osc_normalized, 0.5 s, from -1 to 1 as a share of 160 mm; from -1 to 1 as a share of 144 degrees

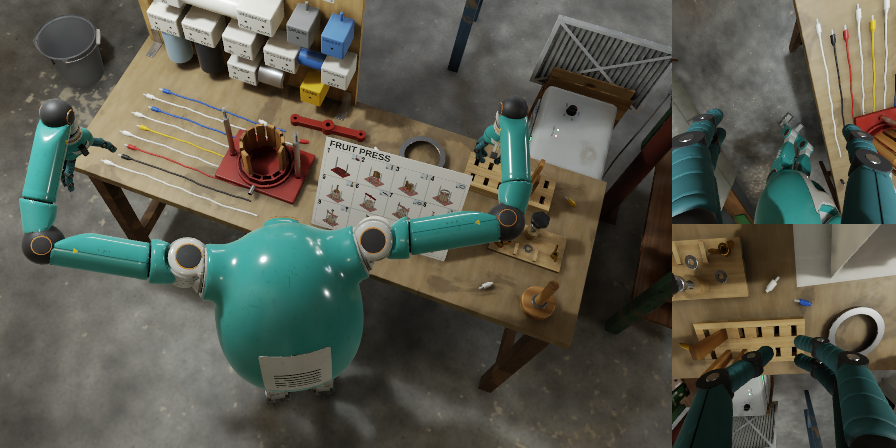R 303 -630 206, 0 0 -100, 49 87 0, 22, tips 0 -20 145, 12 19 147, -12 19 147. L 361 469 315, 1 0 -100, 64 -77 1, 126, tips 0 75 145, 12 -74 147, -12 -74 147. Base. Camera -593 0 1771, 43 -9 -90, -15 -99 3

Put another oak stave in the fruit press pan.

[-0.239, -0.702, -0.065, 0.000, 0.000, 0.000, 0.64, 0.000, 0.000, 0.000, 0.000, 0.000, 0.000, 0.000, 0.000, 0.000, 0.000, 0.000, 0.000, 0.000, 0.000, 0.000, -1.00, 0.000, 0.000, 0.000, 0.000, 0.000, 0.000, 0.000, 0.000, 0.000, 0.000, 0.000, 0.000]
